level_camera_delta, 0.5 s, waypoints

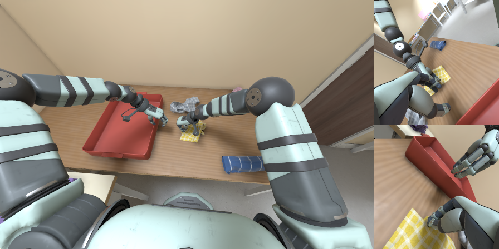R -23 599 378, 2 100 0, -94 2 34, 0, tips 13 33 105, 18 38 104, 7 41 107, -8 35 48. L -143 519 365, 0 100 0, -100 0 7, 35, tips 13 -16 104, 20 -63 105, 6 -63 105, -8 -34 55. Base. Head 5 55. Camera 638, 0 82 57, 100 0 0

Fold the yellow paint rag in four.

R513480509500505502500t502523490i499493497m497487492r500500500 L500500500500500500501t500500500i500500500m500500500r500500500 B500500500
